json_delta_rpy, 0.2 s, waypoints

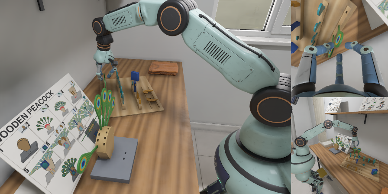R 602 -346 202, 15 -12 -98, 93 36 10, 33, tips 0 -24 146, 21 12 146, -21 12 147. Base. Camera 301 469 595, 9 -85 -52, -99 -11 2

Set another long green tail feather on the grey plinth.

{"arm": {"position": {"x": -0.1, "y": 0.0, "z": -11.0}, "grip": 0.17, "thumb": {"thumb_x": 0.0, "thumb_y": 3.9, "thumb_z": 0.0}, "index": {"index_x": -3.9, "index_y": -2.0, "index_z": 0.0}, "middle": {"middle_x": 3.9, "middle_y": -1.9, "middle_z": 0.0}}, "base": {"forward": 0.0, "left": -0.1, "turn_left": 0.0}}
